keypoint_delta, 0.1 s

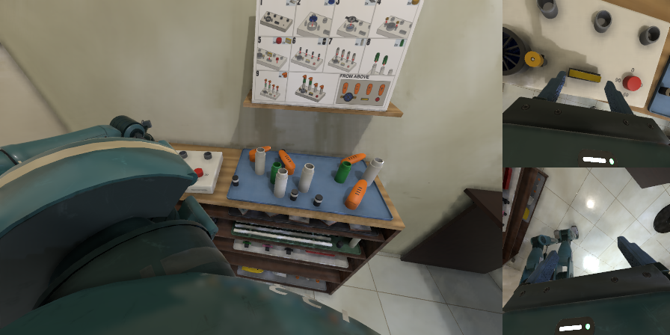R 427 272 -194, 0 100 0, 65 0 -76, 110. L -319 423 494, 2 92 39, 100 0 -6, 73. Base. Head 49 41. Camera 530, 0 66 75, 100 0 0

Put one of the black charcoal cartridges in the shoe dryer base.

R500500500 L526486494473501497527501494 B500500500 E499500
